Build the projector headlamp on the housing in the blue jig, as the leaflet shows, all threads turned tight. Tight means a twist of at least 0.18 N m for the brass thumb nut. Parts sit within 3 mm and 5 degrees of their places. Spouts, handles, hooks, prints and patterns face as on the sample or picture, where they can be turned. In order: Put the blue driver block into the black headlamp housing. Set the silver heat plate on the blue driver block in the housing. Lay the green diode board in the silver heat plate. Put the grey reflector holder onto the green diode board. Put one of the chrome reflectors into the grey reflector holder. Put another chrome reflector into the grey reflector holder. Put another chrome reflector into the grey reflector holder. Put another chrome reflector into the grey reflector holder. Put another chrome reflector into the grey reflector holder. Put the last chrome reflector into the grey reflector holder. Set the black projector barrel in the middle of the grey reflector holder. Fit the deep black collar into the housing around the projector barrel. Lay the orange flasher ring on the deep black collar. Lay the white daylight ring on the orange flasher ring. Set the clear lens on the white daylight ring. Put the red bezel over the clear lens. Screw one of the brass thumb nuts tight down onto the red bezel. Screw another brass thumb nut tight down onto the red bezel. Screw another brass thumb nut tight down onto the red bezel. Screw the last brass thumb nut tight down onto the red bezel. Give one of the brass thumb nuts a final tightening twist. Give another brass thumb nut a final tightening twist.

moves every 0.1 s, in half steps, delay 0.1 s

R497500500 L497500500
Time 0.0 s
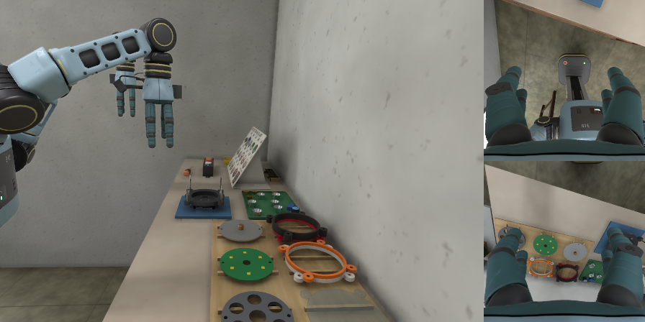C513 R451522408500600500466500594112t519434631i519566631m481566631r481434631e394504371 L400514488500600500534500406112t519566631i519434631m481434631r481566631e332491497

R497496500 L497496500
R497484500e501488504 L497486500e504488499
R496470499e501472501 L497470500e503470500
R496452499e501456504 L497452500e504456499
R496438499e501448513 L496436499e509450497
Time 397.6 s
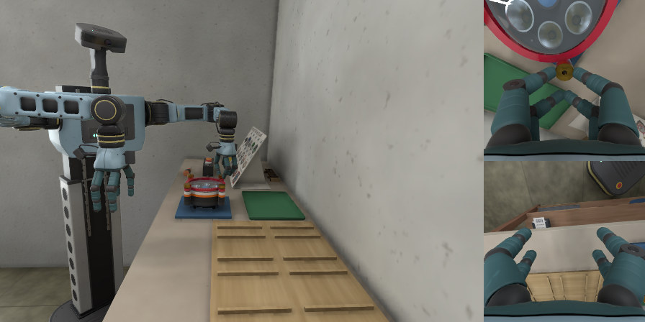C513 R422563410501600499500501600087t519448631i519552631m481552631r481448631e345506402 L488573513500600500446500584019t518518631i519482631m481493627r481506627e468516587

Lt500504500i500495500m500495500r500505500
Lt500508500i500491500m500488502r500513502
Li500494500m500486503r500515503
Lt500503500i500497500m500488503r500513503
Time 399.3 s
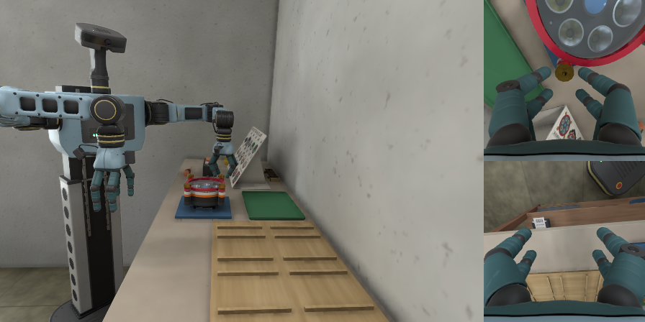C513 R422563410501600499500501600087t519448631i519552631m481552631r481448631e345506402 L484573515500600500400500507035t518526631i519474631m481475631r481525631e467516590

L475498491500342500500
L478498488500342500500
L480500483500344500500e507496485
L483500480499344499500e510494479
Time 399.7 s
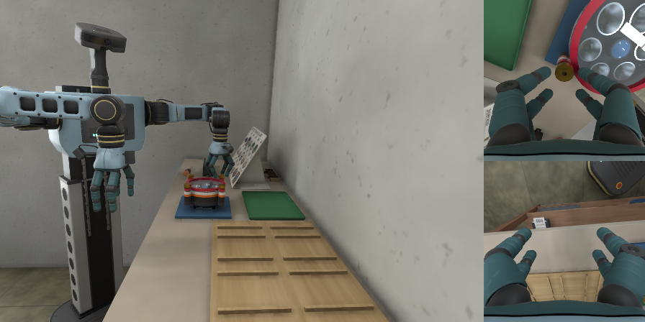C513 R422563410501600499500501600087t519448631i519552631m481552631r481448631e345506402 L481573514500600501423500437035t518526631i519474631m481475631r481525631e468517589

L489498477499344499500e510492479
L493498476499342499500
L499498476500342500500
L506498477500342500500
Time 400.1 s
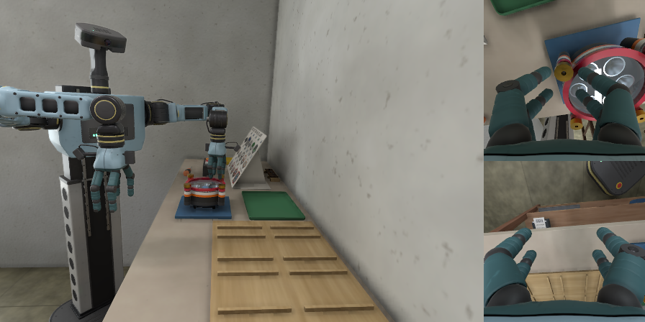C513 R422563410501600499500501600087t519448631i519552631m481552631r481448631e345506402 L479573510500600500508500400035t518526631i519474631m481475631r481525631e469516585

L510498479500342500500
L514500483499344499500
L517498486499344499500e506494483
L519498490499344499500e504494490
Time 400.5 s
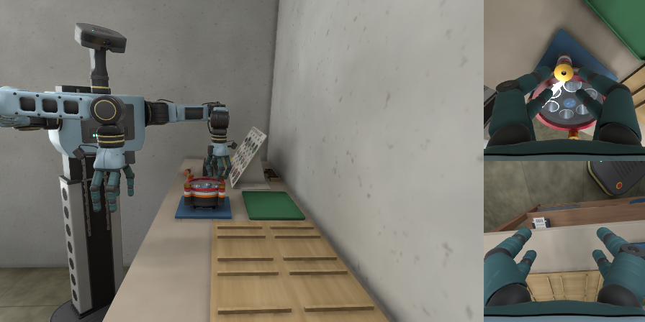C513 R422563410501600499500501600087t519448631i519552631m481552631r481448631e345506402 L480573507500600501574501433035t518526631i519474631m481475631r481525631e471516582

L521498496499342499500e503492492
L521500502500344500500
L520500506500354500500
L515498507500372500500t500494500i500506500m500506500r500494500
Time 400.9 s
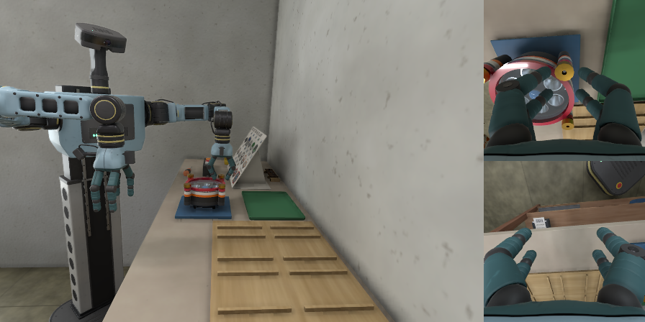C513 R422563410501600499500501600087t519448631i519552631m481552631r481448631e345506402 L484573506500600500599500512035t518526631i519474631m481475631r481525631e471515581

L511498506500412500500t500488500i500512500m500512500r500488500
Lt500491500i500509500m500508500r500491500
L500498503499480499500t500496499i500506498m500507498r500494498
Lt500493497i500511496m500511496r500490496
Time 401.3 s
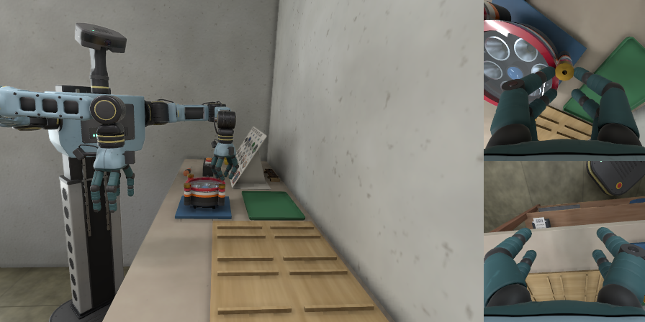C513 R422563410501600499500501600087t519448631i519552631m481552631r481448631e345506402 L486573507499600500578500563021t518519631i519481631m481483631r481517631e471515582

Lt501489495i500519492m500517492r500484493
L497498500500500500500
L497498500t500487495i500520492m500511495r500489495
Lr500492497
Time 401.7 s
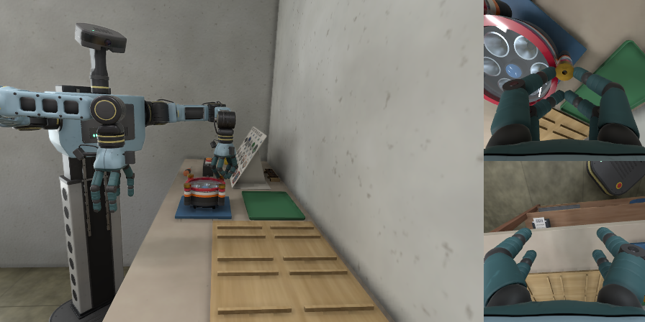C513 R422563410501600499500501600087t519448631i519552631m481552631r481448631e345506402 L487573507500600500576500565019t519518630i519482631m481494627r481506627e471515582

hold
hold
L493498498500536500500
L487498496500574500500
L480500494500612500500
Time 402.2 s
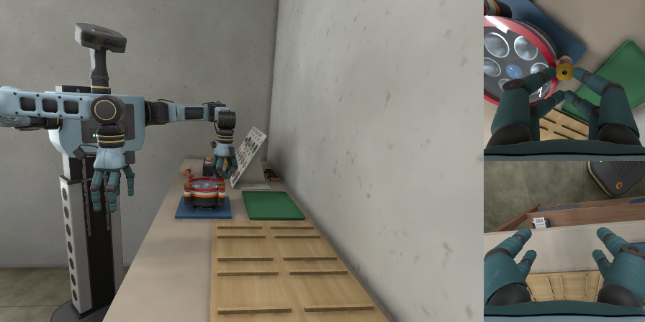C513 R422563410501600499500501600087t519448631i519552631m481552631r481448631e345506402 L486573506500600500581500558019t518518630i519483631m481494627r481506627e471515582

L476500495500634500500
L475498500500648500500e500494497
L473498504501654499500
L474498508501656499500
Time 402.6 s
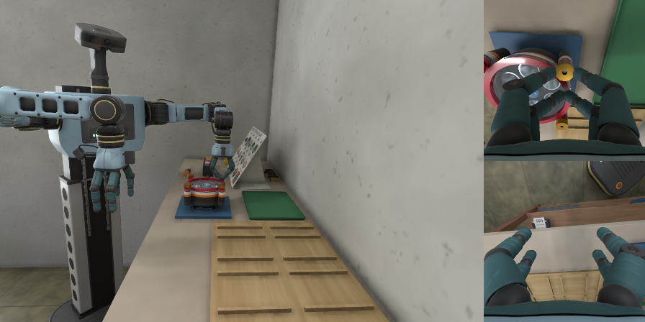C513 R422563410501600499500501600087t519448631i519552631m481552631r481448631e345506402 L483573506499600500600501490019t518517630i519483631m481494627r481506627e471515582

L477498514500656500500
L481498518500656500500
L484498521500658500500
L490498524500658500500
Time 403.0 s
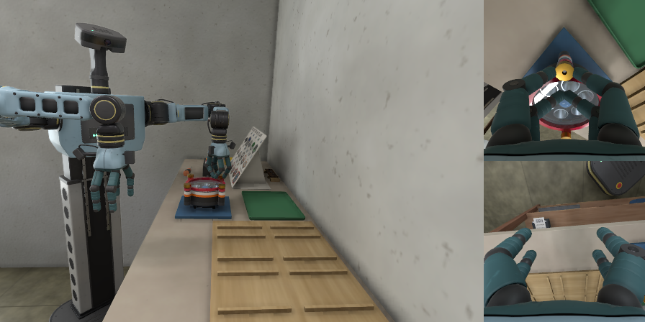C513 R422563410501600499500501600087t519448631i519552631m481552631r481448631e345506402 L480573507500600500567500425019t518517630i519483631m481494627r481506627e470516583

L494498525500658500500e490498518
L500498525500658500500
L505498523501656499500
L510498521501656499500
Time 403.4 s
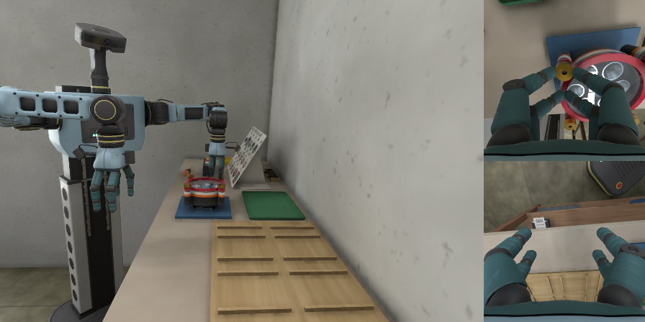C513 R422563410501600499500501600087t519448631i519552631m481552631r481448631e345506402 L479573512500600500476500403019t518517630i519483631m481494627r481506627e468516588

L515498519500658500500
L520498514500658500500
L521498510500658500500
L521498505500658500500
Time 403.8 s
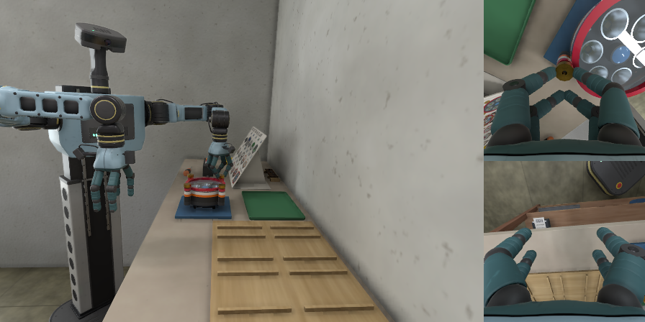C513 R422563410501600499500501600087t519448631i519552631m481552631r481448631e345506402 L481573515500600500411500455019t518517630i519483631m481494627r481506627e467517590

L523498500500658500500e502496493
L521498493500658500500e506494486
L520498489500654500500e507494487
L517498486500644500500e509496483
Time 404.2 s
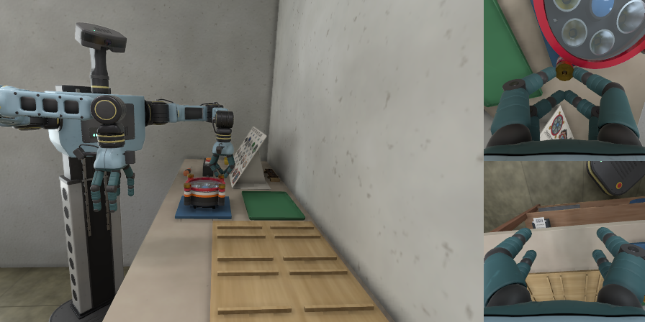C513 R422563410501600499500501600087t519448631i519552631m481552631r481448631e345506402 L485573515500600500404500528018t518517630i519483631m481494627r481506627e467516589

L513498485500628500500t500491497i500515494m500506497r500494497
L506498489500590500500t500497499i500505498m500502499r500498499
L502498493t500501500i500499500m500499500r500501500
Lt500503500i500497500m500497500r500503500
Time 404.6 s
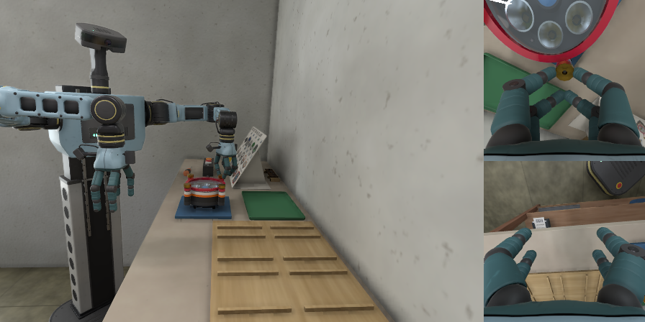C513 R422563410501600499500501600087t519448631i519552631m481552631r481448631e345506402 L488573513500600500449500586020t518518630i519482631m481494627r481507627e469516587

Lt500505500i500495500m500495500r500505500
Lt500508500i500492500m500487502r500513502
Lt500505500i500495500m500486503r500514503
Lt500502500m500487503r500512503
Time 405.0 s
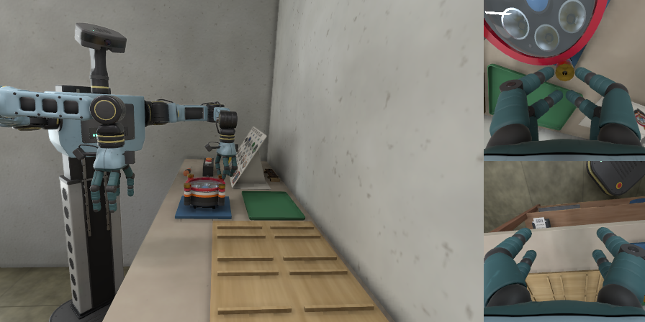C513 R422563410501600499500501600087t519448631i519552631m481552631r481448631e345506402 L488573512500600500453500588029t518523631i519478631m481489628r481512628e469516587

Lr500508502
Lm500495501r500505501
Lm500497501
hold
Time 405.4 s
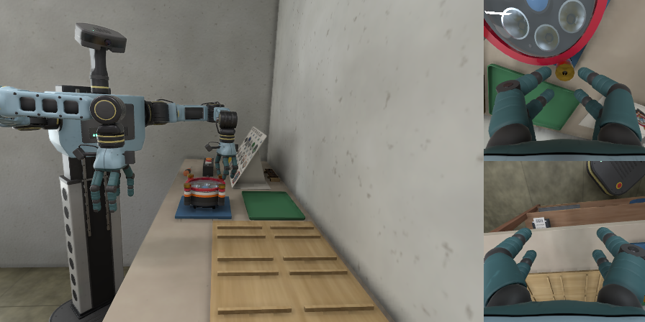C513 R422563410501600499500501600087t519448631i519552631m481552631r481448631e345506402 L488573512500600500453500588034t518526631i519475631m481475631r481525631e469516587

hold
L494498506499466499500
L490498510499428499500
L486498514499388499500
L480500514500364500500
